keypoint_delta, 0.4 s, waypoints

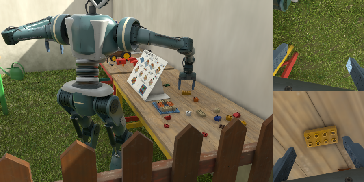R 372 604 1574, -1 100 0, 100 1 3, 88. L -577 370 1655, 0 100 0, -93 0 36, 110. Base. Camera 653, 1 37 93, 100 -2 0

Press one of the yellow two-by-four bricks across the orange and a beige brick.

R507528510502501501502499499 L500499500500501500500500499 B500500500
